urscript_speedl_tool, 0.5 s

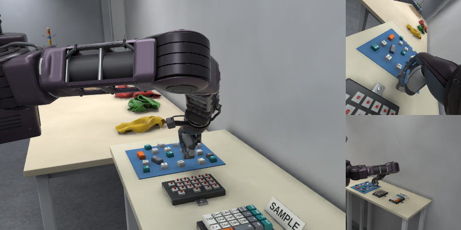R 24 383 880, 1 100 -1, -26 1 96, 6, tips 14 25 90, 15 52 91, 6 37 53, -8 35 48, -18 35 43. Base. Camera 428, -1 29 96, 100 4 0

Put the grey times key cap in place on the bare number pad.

speedl(in_tool([-0.012, -0.076, 0.001, 0.00, 0.01, 1.09]), a=5)
rq_move(255)
set_thumb([0.000, 0.000, 0.000])
set_index([0.000, 0.000, 0.000])
set_middle([0.000, 0.000, 0.000])
set_ring([0.000, 0.002, -0.002])
set_little([0.000, 0.000, 0.000])
set_base([0.000, 0.000, 0.000])
